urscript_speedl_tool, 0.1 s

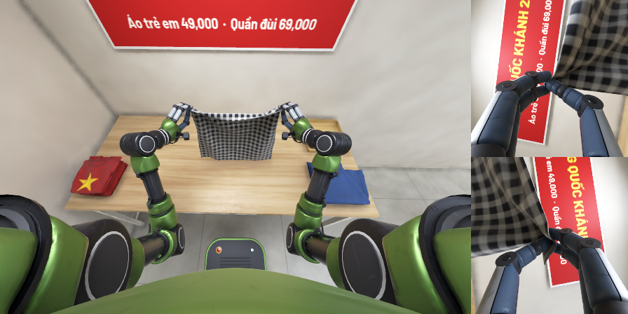R 185 416 493, -46 -14 88, 5 -99 -13, 0, tips 0 -4 141, 12 4 144, -12 5 143. L -186 418 491, 44 -13 89, 6 99 11, 0, tips 0 4 141, 12 -6 144, -12 -5 144. Base. Head 0 57. Camera 1719, 0 84 54, 100 0 0

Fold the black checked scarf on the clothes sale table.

speedl(in_tool([0.029, -0.058, -0.072, 0.11, 0.08, 0.01]), a=5) # right
rq_move(254) # right
set_thumb([0.000, 0.000, 0.000]) # right
set_index([0.000, 0.000, 0.000]) # right
set_middle([0.000, 0.000, 0.000]) # right
speedl(in_tool([0.024, 0.066, -0.071, -0.02, 0.03, 0.00]), a=5) # left
rq_move(255) # left
set_thumb([0.000, 0.000, 0.000]) # left
set_index([0.000, 0.000, 0.000]) # left
set_middle([0.000, 0.000, 0.000]) # left
set_base([0.000, 0.000, 0.00])
set_head([0.00, 0.00])
